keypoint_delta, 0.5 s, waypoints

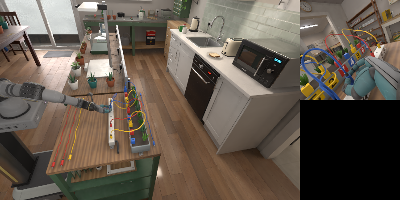R -234 724 781, 81 29 51, 53 0 -85, 2, tips 15 28 90, 16 48 92, 5 37 53. Base. Camera 1595, 4 63 78, 100 -6 0

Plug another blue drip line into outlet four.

R499518499505492498500492506t502514493i502486491m500500500 B500500500
